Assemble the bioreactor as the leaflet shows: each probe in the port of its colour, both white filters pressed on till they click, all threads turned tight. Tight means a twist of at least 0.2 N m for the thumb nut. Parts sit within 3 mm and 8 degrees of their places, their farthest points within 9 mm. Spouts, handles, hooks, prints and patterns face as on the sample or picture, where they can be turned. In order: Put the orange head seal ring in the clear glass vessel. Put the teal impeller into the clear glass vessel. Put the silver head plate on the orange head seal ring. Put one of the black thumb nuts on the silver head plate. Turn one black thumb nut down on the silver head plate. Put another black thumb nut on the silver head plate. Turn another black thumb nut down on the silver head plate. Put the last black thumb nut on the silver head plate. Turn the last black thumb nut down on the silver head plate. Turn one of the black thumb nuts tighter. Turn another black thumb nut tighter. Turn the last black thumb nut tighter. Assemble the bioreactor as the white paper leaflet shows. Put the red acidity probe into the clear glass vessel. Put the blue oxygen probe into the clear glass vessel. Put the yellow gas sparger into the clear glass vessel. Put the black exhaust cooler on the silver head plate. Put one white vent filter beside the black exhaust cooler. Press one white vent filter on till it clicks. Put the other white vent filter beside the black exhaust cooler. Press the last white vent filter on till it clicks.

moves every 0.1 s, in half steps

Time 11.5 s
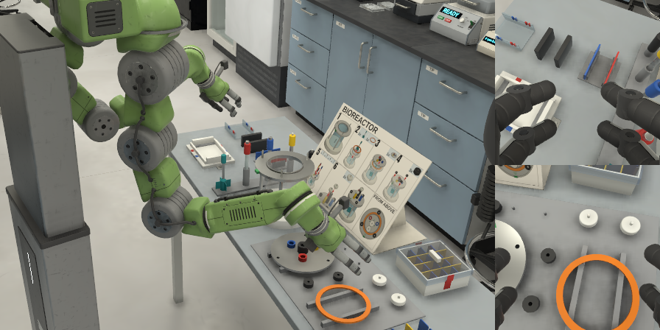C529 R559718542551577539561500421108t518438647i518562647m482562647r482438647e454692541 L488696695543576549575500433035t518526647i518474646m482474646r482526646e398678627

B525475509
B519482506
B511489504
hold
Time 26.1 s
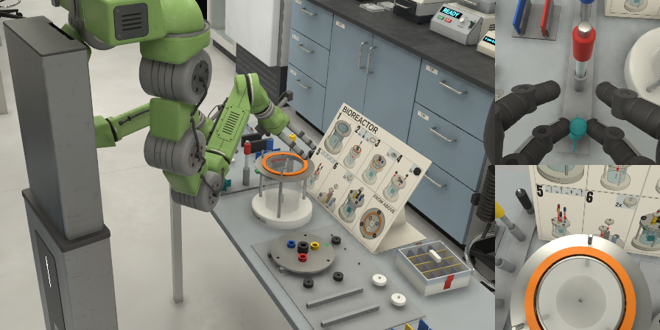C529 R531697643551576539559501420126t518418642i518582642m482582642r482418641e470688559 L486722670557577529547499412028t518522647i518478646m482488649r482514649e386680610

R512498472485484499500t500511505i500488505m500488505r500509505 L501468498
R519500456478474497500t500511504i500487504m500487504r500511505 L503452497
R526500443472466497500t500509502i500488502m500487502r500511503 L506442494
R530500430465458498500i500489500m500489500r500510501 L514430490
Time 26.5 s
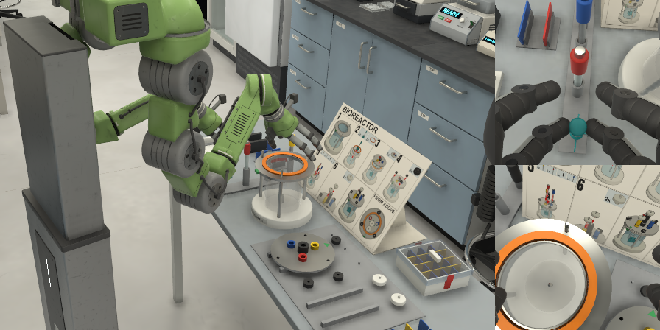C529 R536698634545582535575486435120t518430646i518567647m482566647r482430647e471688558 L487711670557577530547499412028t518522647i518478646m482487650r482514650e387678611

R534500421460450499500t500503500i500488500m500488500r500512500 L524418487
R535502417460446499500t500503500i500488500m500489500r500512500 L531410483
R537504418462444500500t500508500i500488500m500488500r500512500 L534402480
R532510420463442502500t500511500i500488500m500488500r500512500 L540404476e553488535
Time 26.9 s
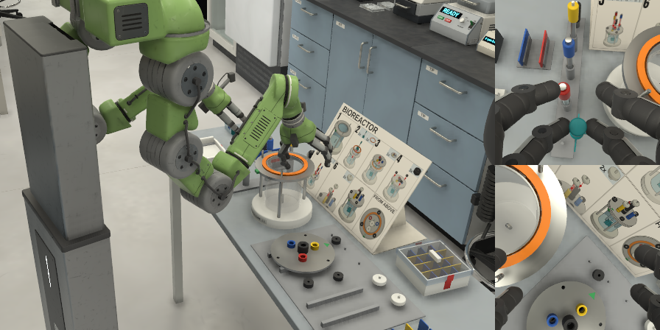C529 R543699616533591526593473475099t518437647i518552647m482552647r482445647e476686556 L494692666557577530547500412028t518522647i518478646m482487650r482514650e393676617

R524518426465442505500t500511500i500488500m500488500r500512500 L546408471e564486535
R513526432466440505500t500509500i500488500m500488500r500512500e522506497 L555416464e540488520
R503538436468438506500t500509500i500488500m500488500r500512500 L564428456e572474525
R492548442471438509500t500509500i500488500m500488500r500512500 L574450451e582480520
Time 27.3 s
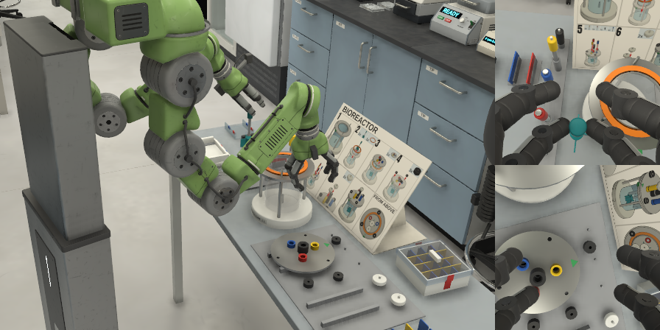C529 R545706602520597516594477525072t518450647i518538647m482538647r482459647e479686555 L507676659557577530547500412028t518522647i518478646m482487650r482514649e406672623

R484556448473438510500t500510500i500488500m500488500r500512500 L584466446e583482512
R476566454475438511500t500510500i500494500m500494500r500512500e484504484 L585488443e577488503
R472568459478440514500t500510500i500495500m500495500r500505500 L583496444
R474560464483448513500t500512500i500496500m500496500r500505500 L572506451
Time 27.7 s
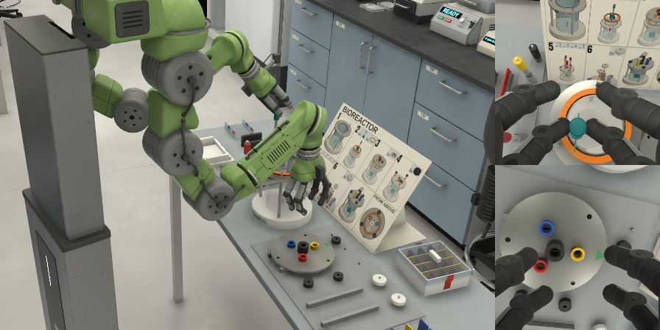C529 R540720592506600505575492566050t518463647i518529647m482529647r482470647e477687551 L525674647556577530547500412028t518522647i518478646m482487650r482514649e424668624

R478550471488456511500t500512500r500504500 L556516460
R482536479491468507500t500504499i500492498m500492498r500508498 L534522476
R486524487494478506500t500517495i500473490m500473490r500528490 L514526490
R492512493497488503500t500501500i500499500m500498500r500502500 L501518498
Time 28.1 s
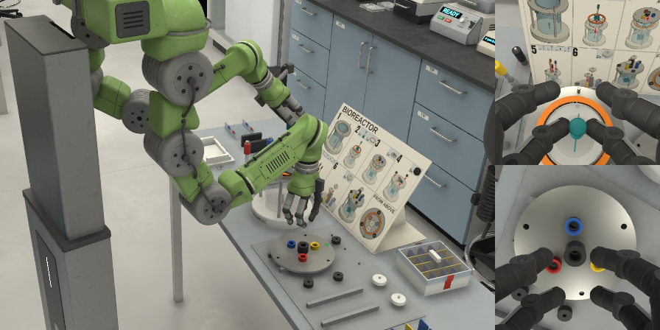C529 R537727588500600500559500581019t518478644i518512642m482512642r482487642e475689550 L532679643556577530547500412028t518522647i518478646m482487650r482514649e429668623

Rt500513497i500488496m500488496r500512496
Rt500495502i500515504m500515504r500485504
Ri500511503r500489503 L498498499
hold
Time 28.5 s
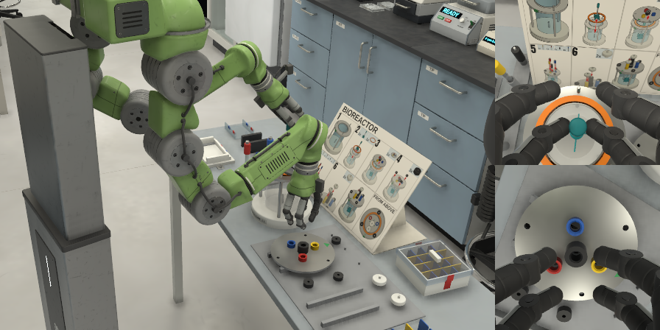C529 R537727588500600500559500581032t518475646i518523646m482523646r482477646e475689550 L532679643557577530547500412028t518522647i518478646m482487650r482514649e429669623

hold
hold
R497498501
hold
hold
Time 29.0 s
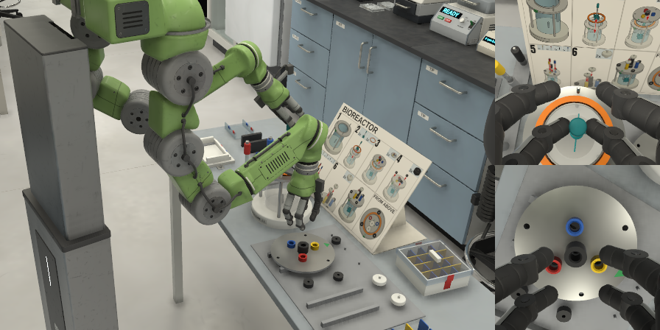C529 R537727588500600500559500581036t518474646i518526647m482526646r482475647e475689550 L532679643557577530547500412028t518522647i518478646m482487650r482514649e429669623

hold
L496516501
L496534501
L493556502
L493570502
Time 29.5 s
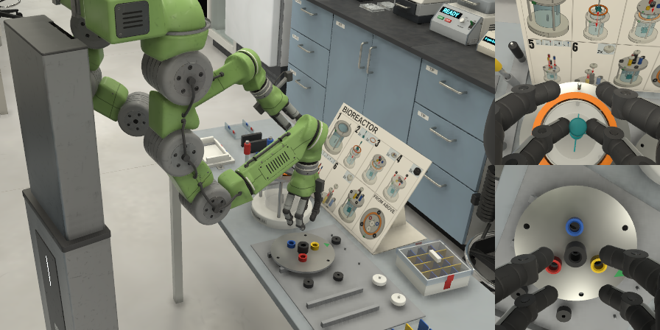C529 R537727588500600500559500581036t518474646i518526647m482526646r482475647e475689550 L531686643557577530547500412028t518522647i518478646m482487650r482514649e426671623

L496584501
L498590499
L498582499
L496566499
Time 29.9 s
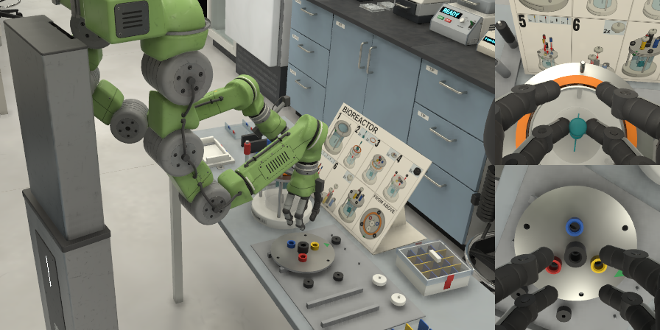C529 R537727588500600500559500581036t518474646i518526647m482526646r482475647e475689550 L531704643557577530547500412028t518522647i518478646m482487650r482514649e421676623

L496544499
L496530499
L498522499
L498520499
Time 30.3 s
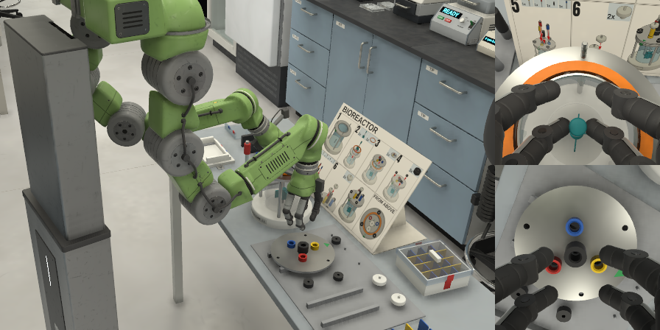C529 R537727588500600500559500581036t518474646i518526647m482526646r482475647e475689550 L531712643557577530547500412028t518522647i518478646m482487650r482514649e419678623

L498518499
L497518501
hold
L498502499
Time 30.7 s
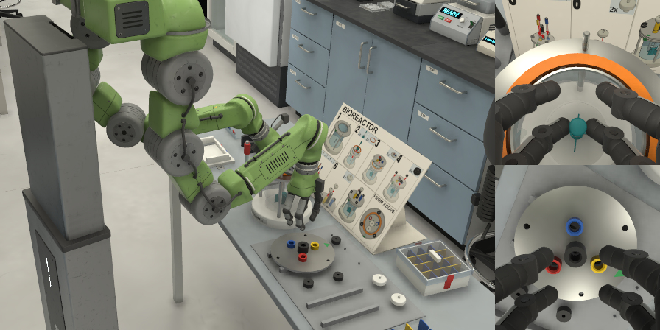C529 R537727588500600500559500581036t518474646i518526647m482526646r482475647e475689550 L531715643557577530547500412028t518522647i518478646m482487650r482514649e419679623

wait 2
Lm500511496r500489496
Lm500504499r500496499
Lm500499500r500501500
Lt500502500i500498500m500499500r500501500
Lt500503500i500497500m500498500r500502500
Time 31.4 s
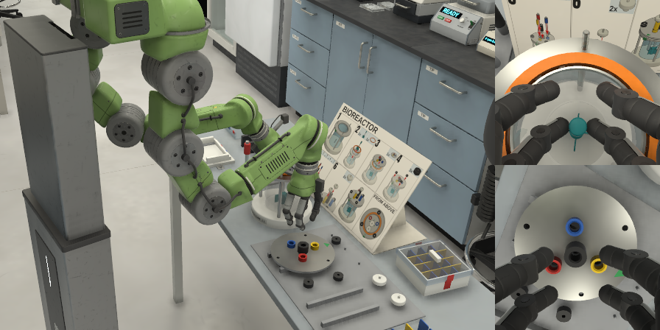C529 R537727588500600500559500581036t518474646i518526647m482526646r482475647e475689550 L531716643557577530547500412030t518523647i518477646m482486650r482516650e419679623

Lt500503500i500496500m500498499r500502499
Lt500506500i500494500m500494499r500506499
Lt500504500m500491498r500509498
Lt500501500i500498500m500490498r500508498
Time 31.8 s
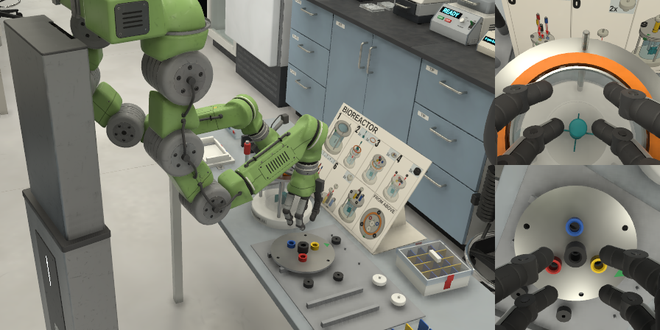C529 R537727588500600500559500581036t518474646i518526647m482526646r482475647e475689550 L531716643557577530547500412041t518528647i518472646m482479648r482522648e419679623

Lt500497500i500501500m500494498
R496500499 L498496499t500496500i500503500r500502499
R496512501 L497484501i500504501
R496526501 L497466501m500496500
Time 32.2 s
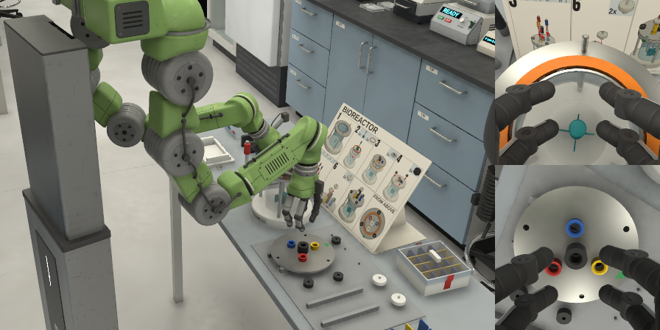C529 R537729588500600500559500581036t518474646i518526647m482526646r482475647e474689549 L531713643557577530547500412034t518524647i518474647m482476647r482525647e419678623

R494540500 L498444499i500502500m500498500
R492550499 L495430502m500500499r500499500
R494552498500500500500 L486422516500496500500m500501500
R494546498 L471426536500492500500
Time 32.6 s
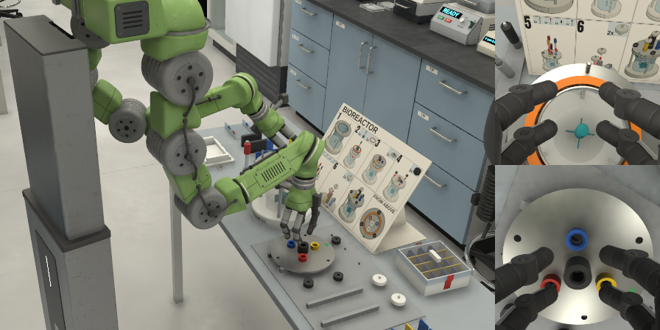C529 R536739588499600500559501581036t518474646i518526647m482526646r482475647e472691548 L529699645556577531548500412032t518524647i518476647m482475646r482524647e420675623

R496540499502500501500 L456452561500486500500
R496538501 L444480578501482503500
R496532501 L437496584501482503500
R496524501 L437498586500482500500e467508503
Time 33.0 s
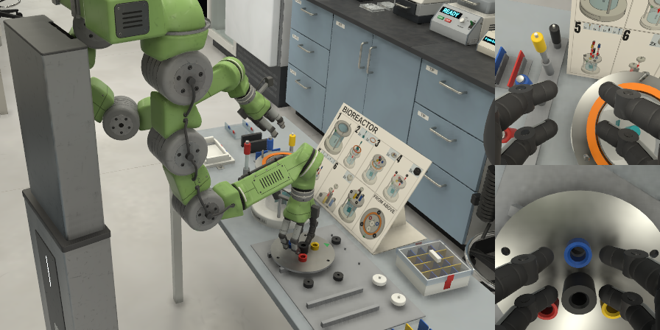C529 R536747588499600500559500581036t518474646i518526647m482526646r482474647e471691547 L517694662552577537558500419032t518524647i518476647m482475647r482524647e415674625

R498512499e498506499 L437502586501480498500e470512500
L437502584503480499500
L440500583504480499500
L441502579502482501500
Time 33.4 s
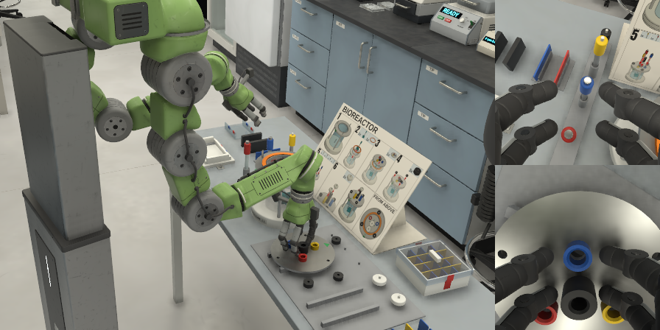C529 R536748588499600500559500581036t518474646i518526647m482526646r482475646e471692547 L504695680547576544569500427032t518524647i518476647m482475647r482524647e409676624

Rr500499500 L449502569502484501500
Ri500501500 L457500557503486499500
L469500542503488499500
L478498528
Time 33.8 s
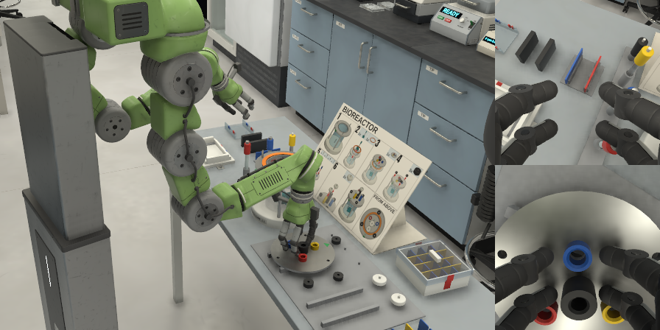C529 R536748588499600500559500581036t518474646i518526646m482526646r482474646e471692547 L496695691544576549575500434032t518524647i518476647m482475647r482524647e407676624

L487498514502496501500
Rm500500501
Rr500499501
hold
hold
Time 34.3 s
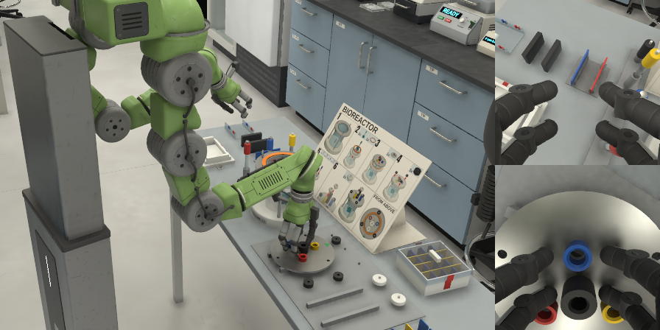C529 R536748588499600500559500581036t518474646i518526646m482526647r482474647e471692547 L495695693543575550576500435032t518524647i518476647m482475647r482524647e407676624

R501502498
R503502499
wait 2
Rm500501500
Rm500502500
Rt500502500i500498500m500498500r500503500
Rt500504500i500495500m500495500r500506500
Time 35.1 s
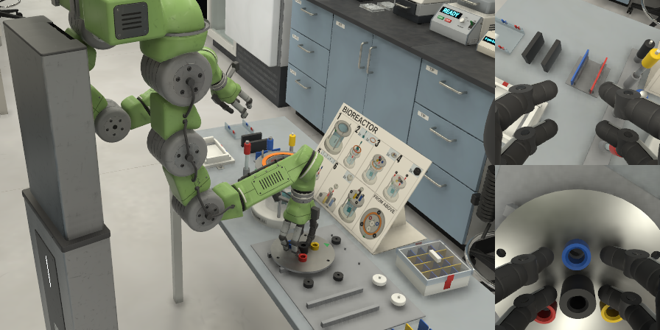C529 R536748588499600500559500581036t518474646i518526646m482525646r482474647e471692548 L495695693543575550576500435032t518524647i518476647m482475647r482524647e407676624

Rt500504500
Rt500504500i500495500m500500501r500501500
Rt500504500i500495500m500502500
Rt500504500i500495500
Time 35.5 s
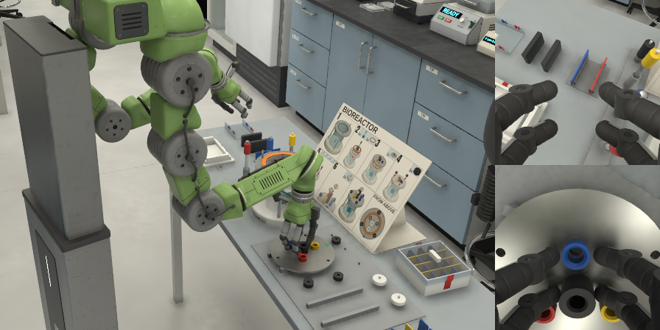C529 R536748588499600500559500581025t518480646i518520646m482522646r482477647e471692547 L495695693543575550576500435032t518524647i518476647m482475647r482524647e407676624

Rt500504500i500495500
Rt500504500i500495500
Rt500499500i500498500
Rt500512495i500482493m500482494r500519494
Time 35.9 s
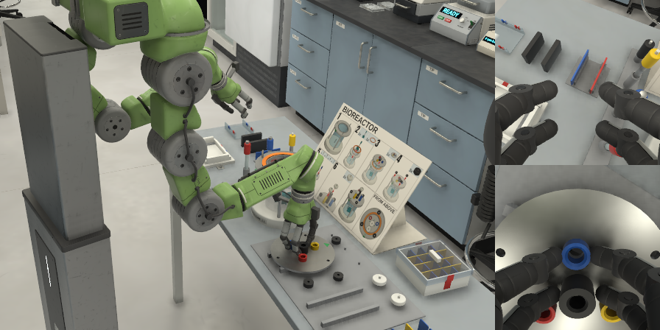C529 R536748588499600500559500581019t518482647i518517647m482523646r482477646e471692547 L495695693543575550576500435032t518524647i518476647m482475647r482524647e407676624

Rt500525487i500466480m500464482r500536482
Rt500534480i500455468m500456472r500546471
R499498497t500532481m500458473r500544472
R498482499m500458474
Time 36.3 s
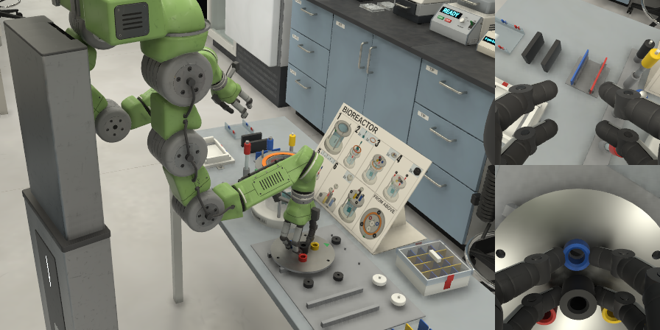C529 R536748588499600500559500581014t519484645i518515645m482519645r482482645e471692547 L495695693543576550576500435032t518524647i518476647m482475647r482524647e407676624

R500464500500496500500
R501446503501488498500i500457470 L498498499
R501436503499478497500
R499422504499458497500
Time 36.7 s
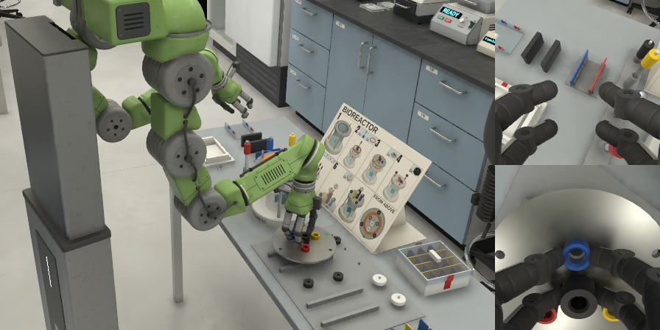C529 R536739588499600500549500587014t519485645i518515645m482519645r482482645e472692548 L495695693543576550576500435032t518524647i518476647m482475647r482524647e407676624

R498416506500442500500
R500416506501430498500
R502420507501426498500
R501422509501428498500
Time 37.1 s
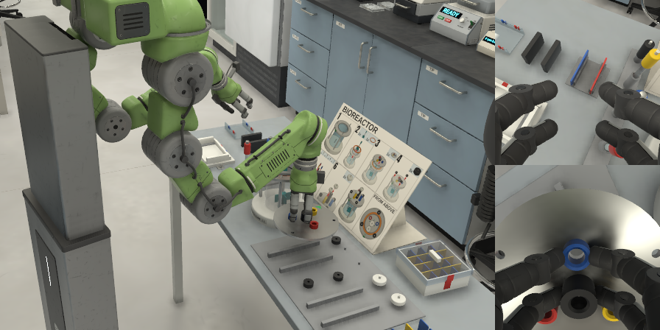C529 R536723589499600501501499600014t519485645i518515645m482519645r482482645e475688550 L495695693543576550576500435032t518524647i518476647m482475647r482524647e407676624

R499424508498430499500
R497426509498430499500m500457473r500542473
R497428514501428498500
R499432523503426497500
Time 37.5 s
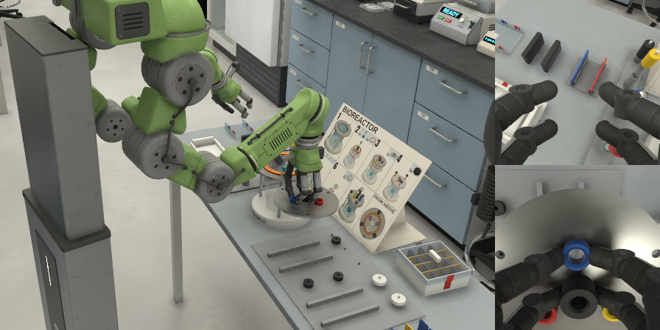C529 R536710592499600499451500587014t519485645i518515645m482519645r482482645e476675551 L495695693543575550576500435032t518524647i518476647m482475647r482524647e407676624

R498440529503424497500
R498448537501424498500
R496456543501424498500
R495466551503424499500
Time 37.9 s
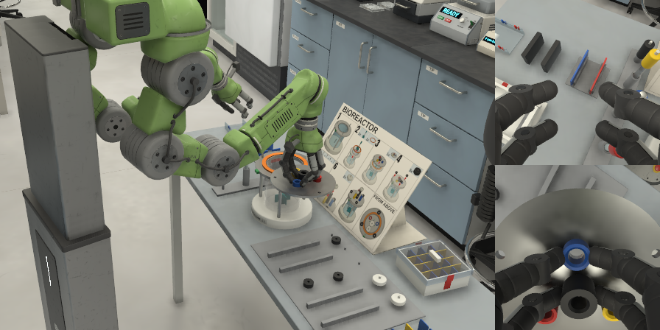C529 R535701600499600499412500548014t519485645i518515645m482519645r482482645e479666555 L495695693543576550576500435032t518524647i518476647m482475647r482524647e407676624

R495474558503424499500
R494482566503426499500
R493488570503424499500e517490537
R492492571503424499500e514486539
